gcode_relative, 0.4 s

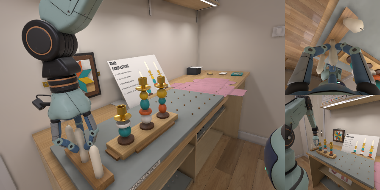R 429 323 889, -1 0 -100, 4 -100 0, 14, tips 0 -14 146, 14 8 146, -13 8 146. Base. Camera 87 421 1109, 68 -67 -31, -72 -69 -9

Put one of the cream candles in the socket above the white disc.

G91 G1 X-2.1 Y-10.5 Z52.7 A0.1 B-0.1 C26.0 S0.0
